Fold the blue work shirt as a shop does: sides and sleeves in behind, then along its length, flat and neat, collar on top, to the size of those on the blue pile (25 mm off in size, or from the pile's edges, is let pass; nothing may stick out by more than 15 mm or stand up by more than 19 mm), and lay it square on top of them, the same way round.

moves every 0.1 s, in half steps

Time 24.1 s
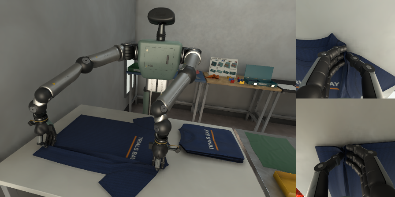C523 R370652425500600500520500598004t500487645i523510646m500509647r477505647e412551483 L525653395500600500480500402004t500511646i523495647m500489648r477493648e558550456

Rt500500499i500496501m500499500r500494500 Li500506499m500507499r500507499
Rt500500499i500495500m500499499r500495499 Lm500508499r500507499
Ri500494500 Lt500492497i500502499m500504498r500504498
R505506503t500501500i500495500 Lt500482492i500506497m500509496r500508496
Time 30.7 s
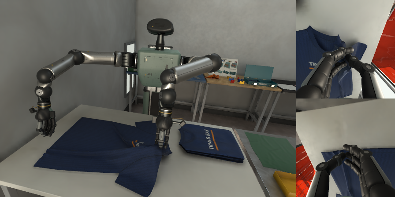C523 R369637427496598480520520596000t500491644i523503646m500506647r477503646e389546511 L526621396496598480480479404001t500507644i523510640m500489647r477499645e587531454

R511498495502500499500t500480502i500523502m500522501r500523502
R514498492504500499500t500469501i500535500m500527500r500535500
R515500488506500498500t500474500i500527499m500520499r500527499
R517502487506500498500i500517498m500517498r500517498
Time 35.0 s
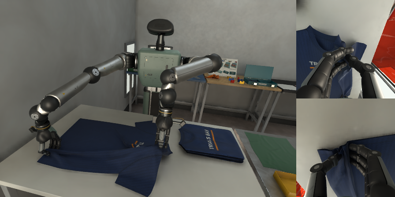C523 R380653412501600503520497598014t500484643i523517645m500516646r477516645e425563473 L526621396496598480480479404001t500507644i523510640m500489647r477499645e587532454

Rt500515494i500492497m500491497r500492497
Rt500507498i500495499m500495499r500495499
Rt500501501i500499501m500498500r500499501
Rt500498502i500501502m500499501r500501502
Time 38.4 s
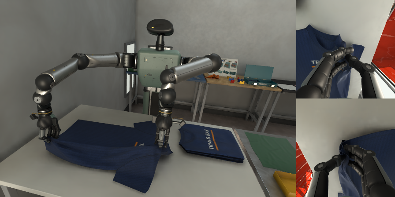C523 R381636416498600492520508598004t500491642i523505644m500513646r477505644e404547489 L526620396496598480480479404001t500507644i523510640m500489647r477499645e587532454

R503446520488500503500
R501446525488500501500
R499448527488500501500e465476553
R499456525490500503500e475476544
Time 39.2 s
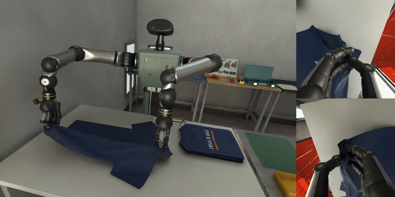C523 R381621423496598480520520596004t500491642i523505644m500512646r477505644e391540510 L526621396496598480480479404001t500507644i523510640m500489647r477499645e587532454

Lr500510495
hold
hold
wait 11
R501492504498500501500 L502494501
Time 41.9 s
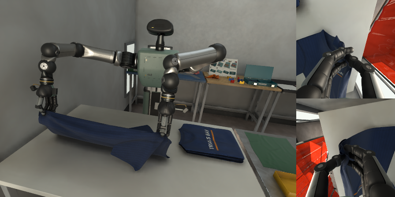C523 R376604426494595470519531593004t500491642i523505644m500512646r477505644e387535520 L526603396494595470481470407001t500507644i523510640m500489647r477499645e592520458

hold
hold
R503496503
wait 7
R503492503e501492496 L503492503e495498497
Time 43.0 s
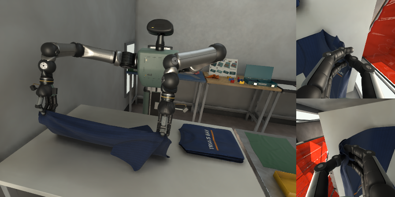C523 R376604426494595470519530593004t500491642i523505644m500512646r477505644e387535520 L526603396494595470481469407001t500507644i523510640m500489647r477499645e592520458

R503480503e501480496 L503480503e495486497
R502466501e503468495 L502466501e496470499
R502452501e502458493 L502454501e494460500
R503444503e502452493 L503444503e494456500
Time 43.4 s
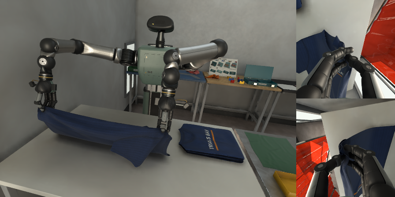C523 R376597426494595470519531593004t500491642i523505644m500512646r477505644e387529520 L526597395494595470481469407001t500507644i523510640m500489647r477499645e592513458

R501444504e503452495 L503444503e494456500
R501450504e502456493 L503452503e494458500
R502456501e502458493 L502458501e493462498
R502456501e502458493 L502458501e493462498
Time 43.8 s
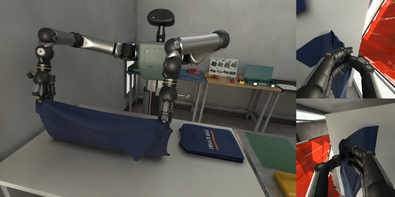C523 R376586426494595470519531593004t500491642i523505643m500512646r477505644e387519520 L526586396494595470481469407001t500507644i523510640m500489647r477499645e592503459

R502456501e503458495 L503458503e493462498
R503456503e503458495 L501458504e494462500
R503460503e503462495 L503462503e495466497
R503458503e502460493 L503460503e495464497
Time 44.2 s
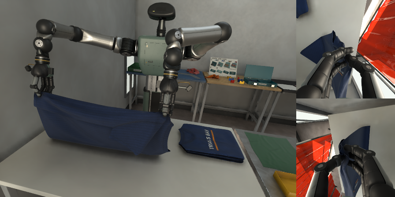C523 R376577426494595470519531593004t500491642i523505643m500512646r477505644e387510520 L526577396494595470481469407001t500507644i523510640m500489647r477499645e592494459

R503460503e502460493 L503460503e495464497
R502466501e501462496 L502466501e495466495
R503482503e501476496 L503482503e495480495
hold
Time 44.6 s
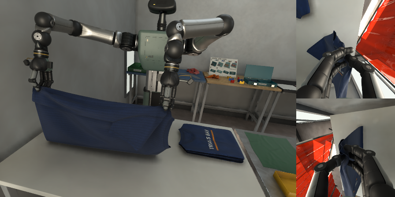C523 R376571426494595470519531593004t500491642i523504643m500512646r477505644e387503520 L526571396494595470481469407001t500507644i523510640m500489647r477499645e592487458

hold
hold
R502494501
hold
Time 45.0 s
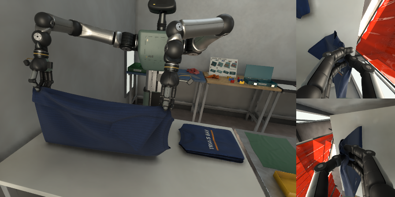C523 R376571426494595470519530593004t500491642i523504643m500512646r477505644e387503520 L526571396494595470481470407001t500507644i523510640m500489647r477499645e592487458

hold
hold
hold
L502498501
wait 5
R502492501498500501500 L502494501498500501500
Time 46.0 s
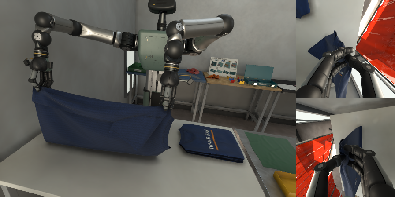C523 R376571426494595470519530593004t500491642i523504643m500512646r477505644e387503520 L526571396494595470481469407001t500507644i523510640m500489647r477499645e592487458

R501488498496500501500 L503488497496500501500
R500480494494500502500 L502480493494500502500
R499472488492500502500 L501472489492500502500
R497464482488500503500 L500464484488500503500
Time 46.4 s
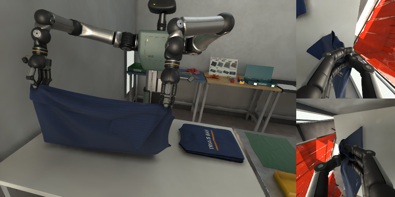C523 R375567423493594466519535592004t500491642i523504643m500512646r477505644e387502520 L526566393493594465481465408001t500507644i523510640m500489647r477499645e592486459

R498456478486500502500 L498460478486500504500
R498454478486500502500 L498456476486500502500
R496454476486500504500 L498454476486498502500
R495456474485500504500 L498456476485500504500
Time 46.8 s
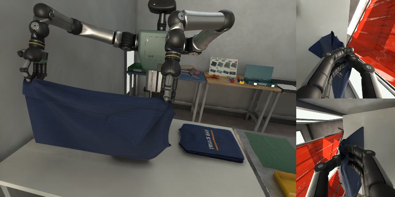C523 R374558417491589456518545588004t500491642i523504643m500512646r477505644e387501521 L525557387491589456482455412001t500507644i523510640m500489647r477499645e592482460

R496456472484500502500t500518490 L497458474485500504500
R498456471484500502500 L498458471486500502500
R498458471485500504500 L498458471486500502500
R496460472485500504500 L497460474485500504500
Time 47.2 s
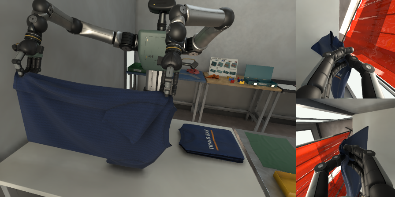C523 R373550411489584447517554583003t500491642i523504643m500512646r477505644e387500521 L523549381490585448483447417001t500507644i523510640m500489647r477499645e592480461

R496458472484500502500 L496460472483500505500
R496458472484500502500 L498460471482500503500
R498458469482500503500 L498460469482500503500
R498460469480500503500i500495498 L496462470483500505500
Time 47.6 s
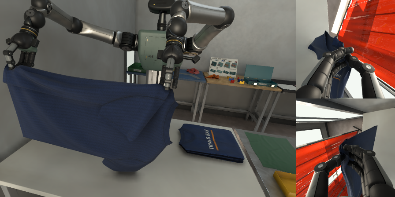C523 R371540402487576436516565574003t500491642i523504643m500512646r477505644e388499520 L522540372487576436484435426001t500507644i523510640m500489647r477499645e592479462

R496462470483500505500 L496462470483500505500
R496464470483500505500e506490490 L497462468482500503500
R497462468482500503500 L497464468480500503500e488496501
R497462468482500503500 L497466468481498505500
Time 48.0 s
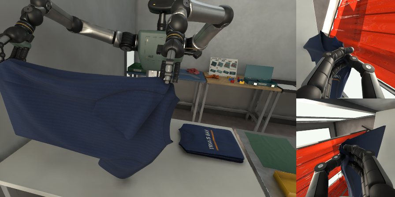C523 R369532394485567427513574565003t500491642i523504643m500512646r477505644e388498520 L520532364485566427486425435001t500507644i523510640m500489647r477499645e591478463

R497466468482500503500 L496464470483500505500
R497472474484500502500 L497472474486500504500
R499476480486500504500 L499478480488500503500
R501482487490500503500 L501484487492500502500
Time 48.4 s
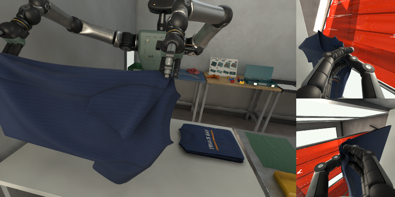C523 R368527388484559421512581557003t500491642i523504643m500512646r477505644e389498519 L519527358484559421488419442001t500507644i523510640m500489647r477499645e590478463

R502488493 L502488493494500502500
hold
R504494501498500501500
R503496503
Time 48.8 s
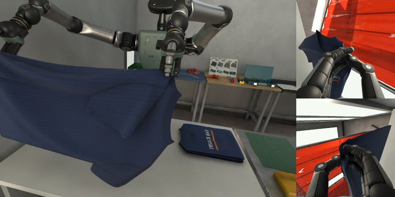C523 R368526387484557420512582556003t500491642i523504643m500512646r477505644e389498518 L519526357484557420488418444001t500507644i523510640m500489647r477499645e590478463

hold
hold
hold
hold
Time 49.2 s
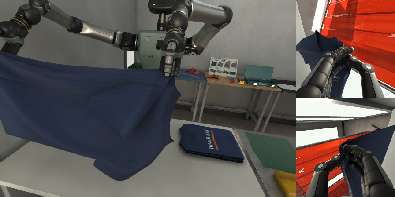C523 R368526387484557420512582556003t500491642i523504643m500512646r477505644e389499518 L519526357484557420488418444001t500507644i523510640m500489647r477499645e590478463

hold
hold
hold
hold
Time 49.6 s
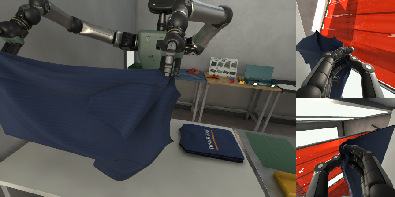C523 R368526387484557420512582556003t500491642i523504643m500512646r477505644e389499518 L519526357484557420488418444001t500507644i523510640m500489647r477499645e590478463

hold
hold
hold
hold
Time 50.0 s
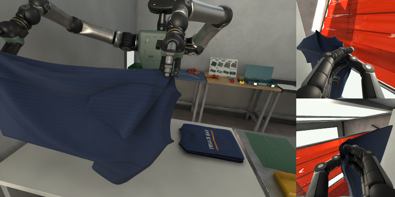C523 R368526387484557420512582556003t500491642i523504643m500512646r477505644e389499518 L519526357484557420488418444001t500507644i523510640m500489647r477499645e590478463

hold
hold
hold
hold
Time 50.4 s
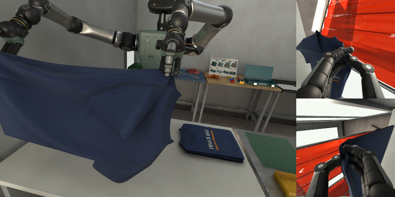C523 R368526387484557420512582556003t500491642i523504643m500512646r477505644e389499518 L519526357484557420488418444001t500507644i523510640m500489647r477499645e590478463

hold
hold
hold
hold
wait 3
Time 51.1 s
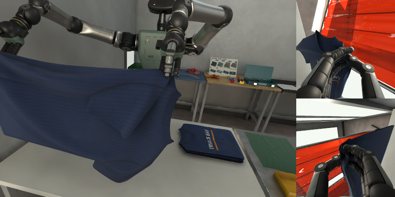C523 R368526387484557420512582556003t500491642i523504643m500512646r477505644e389499518 L519526357484557420488418444001t500507644i523510640m500489647r477499645e590478463

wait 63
R505500509 L505500509
R505504517502500499500 L507504517502500499500
R506510529504500499500 L508512529504500499500
R509516541504500499500 L511518541504500499500
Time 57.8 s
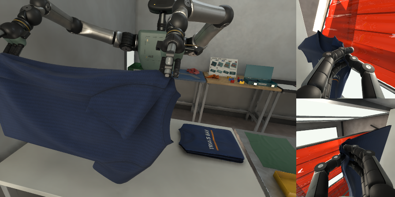C523 R368528390484559421512581557003t500491642i523504643m500512646r477505644e387500521 L519527360484559421488419442001t500507644i523510640m500489647r477499645e591477463

R512524553506500500500 L514526550506500498500
R512532561508500500500 L514532558508500500500
R513536563510500497500 L515540562510500499500
R511540561510500497500 L515544562510500497500
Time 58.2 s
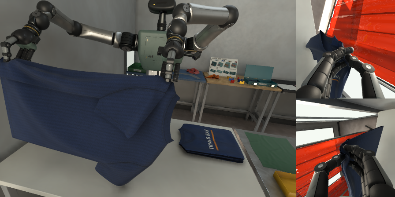C523 R371535402484563424513578562003t500491642i523504643m500512646r477505644e384504530 L522535372484563424487422438001t500507644i523510640m500489647r477499645e598477464

R512544561508500500500 L514546560510500497500e515502502
R512546559508500500500 L514548558508500500500e513502501
R511546557508500498500 L513548556508500500500
R511550557508500498500 L513550555508500498500
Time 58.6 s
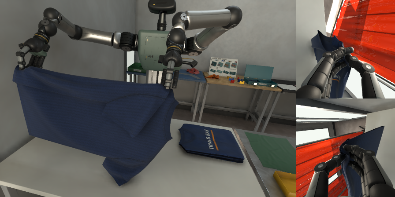C523 R373546415485568428514574566003t500491642i523504643m500512646r477505644e381511539 L524545385485568428486427434001t500507644i523510640m500489647r477499645e602478465

R509552556508500500500 L513552555508498498500
R510550553508500500500 L512552553508498498500
R510552553510500497500 L512554551508500500500
R510554553508500498500 L512556553510500499500
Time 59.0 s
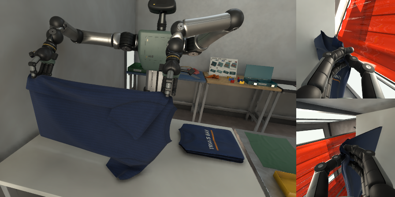C523 R375558426486572432515569571003t500491642i523504643m500513646r477505644e380517547 L526557396486572432486431429001t500507644i523510640m500489648r477499645e605481463

R510554553508500498500 L513556555510500497500
R510554553508500498500 L512556553508500498500
R508554554508500500500 L512556553508500498500e498514492
R510554553508500500500 L510554553508500498500e496514493
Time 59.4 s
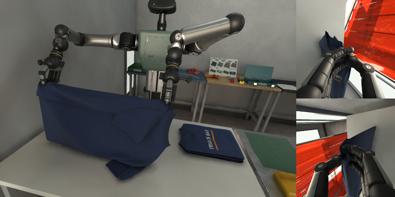C523 R377570438486576437516565575003t500491642i523504643m500513646r477505644e380523556 L529570408487576437485435425001t500507644i523510640m500489648r477499645e605485462

R510552553508500498500 L511552555508500500500e495518491
R510552553508500498500i500495498m500485494e505530534 L513554555508500500500e495520491
R511552555508500498500 L513554555508500498500
R511552555506500498500 L511554555506500498500
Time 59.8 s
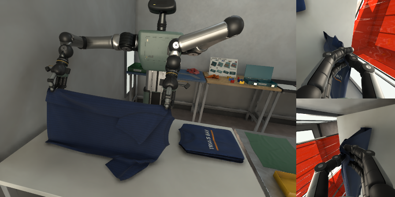C523 R380582449488580441517560578003t500491642i523504643m500513646r477505644e382530565 L531582419488580441484440422001t500507644i523510640m500488648r477499645e604488460

R509552556506500498500r500493497 L510552553506500498500
R508552554508500500500 L512552553508500498500
R510550553508500500500e511522534 L512554553508500500500
R512552553506498498500 L512554553506500500500
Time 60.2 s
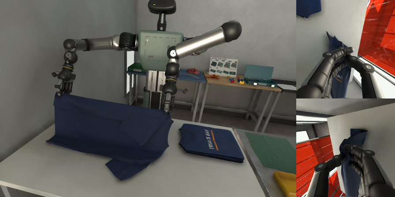C523 R382595461488583446517556581003t500491642i523504643m500513646r477505644e385534573 L533594431489583445483444419001t500507644i523510640m500488648r477499645e602494457

R510552553506500498500 L513554555506500498500
R509552556506500498500 L511552557506500498500
R509552556506500498500e518516536 L511552555508500498500e474530488
R511552555508500498500e518518535 L510552553508498498500e474530488
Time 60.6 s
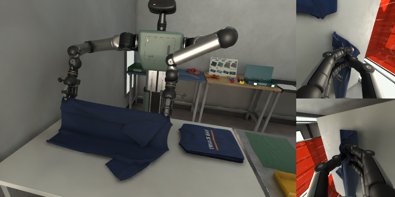C523 R384607473490586449518552584003t500492642i523504643m500513647r477505644e389538583 L535606443490586449482448416001t500507644i523510640m500488648r477499645e598501455

R510550553506500498500 L511554555506498500500e474536488
R510550553506500500500 L513552555506500500500
R511550557506500500500 L513550556506500498500
R511548557506500498500e524512533 L511550557506500498500
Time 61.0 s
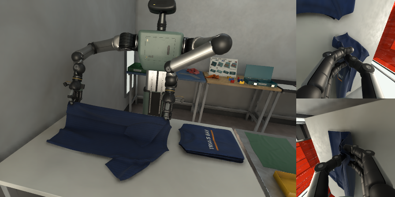C523 R386618484490588454518547586003t500492642i523504643m500513647r477505644e393541591 L537618454491588454482453414001t500507644i523510640m500488648r477499645e592509452

R509550558508500498500 L512552559508500498500
R507546556506500498500t500518491 L511548557508500498500
R510548559506500498500e525508531 L511550557508500498500
R510548559506500498500e527512530 L512550559506500500500
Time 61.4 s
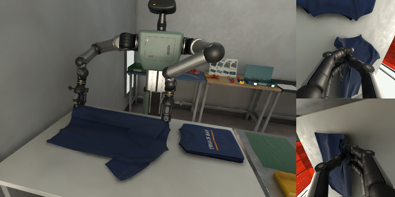C523 R388630497492591458519542589003t500492642i523504643m500513647r477505645e399543599 L540629467492591459481458411001t500507644i523510640m500488648r477499645e585520451

R509546558506500500500t500518490i500495498m500484494e524508527 L512548559506500500500
R512546559508500500500e521504525 L512548559508500498500
R511546557506500498500 L512548559508500498500
R511544555506500498500r500492496 L513544556506500498500
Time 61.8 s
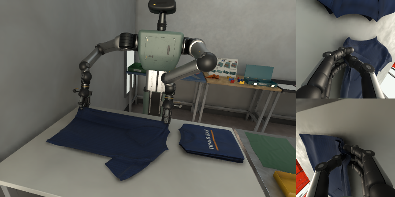C523 R391640510492593463519538591003t500492642i523503644m500514647r477505645e404544605 L542640480493593463481463409001t500507644i523510640m500488648r477499645e580532452

R511536549506500498500e508488512 L511538549504500499500
R509528539504500499500e497478505 L511530539504500499500
R507520527e496484501 L507520527
R504510515e501494504 L505512517
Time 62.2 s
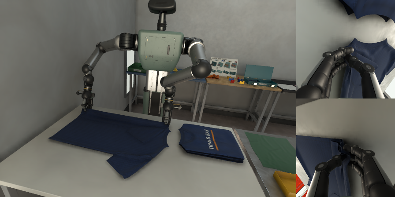C523 R392647518493594466519535592003t500492642i523503644m500514647r477505645e405541607 L544647488493594466481465408001t500507644i523510640m500488648r477499645e576541454

R502502508 L505504509502500499500
hold
hold
R502498501
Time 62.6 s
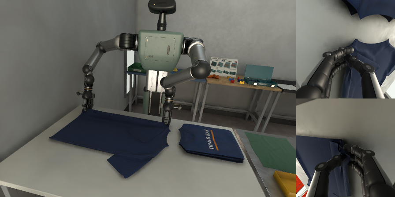C523 R393648519493594466519535592003t500492642i523503644m500514647r477505645e406541608 L544648489494594467481466408001t500507644i523510640m500488648r477499645e576542454

hold
hold
R501498502
R500498500 L500500500
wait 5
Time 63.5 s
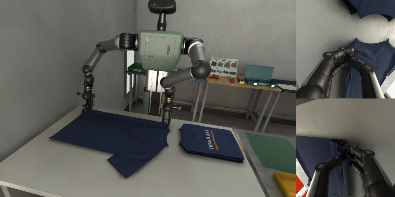C523 R392648519493594466519535592003t500492642i523503644m500514647r477505645e405541607 L544648489494594467481466408001t500507644i523510640m500488648r477499645e576542454

R501500504 L503502503
R502504506 L504506505
R503506510 L504508507
R505508509 L504510507
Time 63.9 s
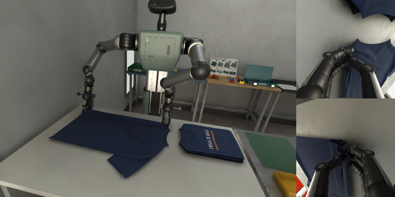C523 R393649520493594466519535592003t500492642i523503644m500514647r477505645e406541608 L544649490494594467481466408001t500507644i523510640m500488648r477499645e575543455

R505508509 L504510505
R502504508 L504508505
R501500504
Rm500483493
hold
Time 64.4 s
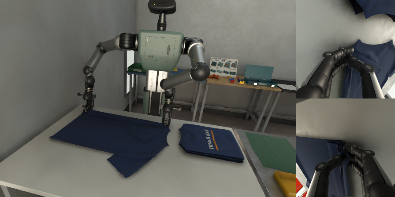C523 R393650521493594466519535592003t500492642i523503644m500514647r477505645e406541608 L544651490494594467481466408001t500507644i523510640m500488648r477499645e575545455

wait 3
R502498501502500499500t500514492i500497498m500486494r500495497 Lt500482489i500496502m500515494r500507497
Rt500500498i500508501m500497497r500506500 Lt500498496i500483505m500502497r500493500
R501498502t500483502i500521503m500510499r500517502 Lt500517501i500473506m500488499r500478502
Rt500477503i500522503m500515500r500518502 Lt500524501i500472504m500485499r500474501
